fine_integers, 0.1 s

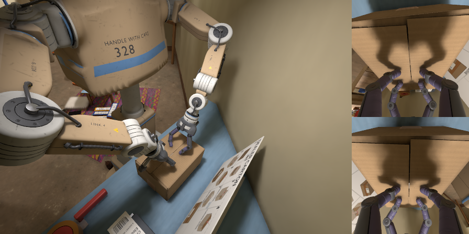R 342 -120 146, 4 47 -88, -100 8 0, 42, tips 0 -30 146, 0 29 146. L 350 -57 146, -4 -47 -88, 100 -9 0, 40, tips 0 28 146, 0 -28 146. Base. Camera 561 -409 741, -39 60 -70, 80 60 7
34246,-12045,14565,-18602,20204,4671,4235,0,-3019,14563,0,2876,14642,34992,-5741,14561,20376,18673,-5123,3989,0,2814,14591,0,-2836,14632,0,0,0

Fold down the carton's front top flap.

34690,-12984,15072,-18702,20297,4486,5526,0,-3361,14562,0,3757,14737,34922,-5711,14242,20401,18709,-5103,3974,0,2859,14628,0,-2799,14656,-5,23,3
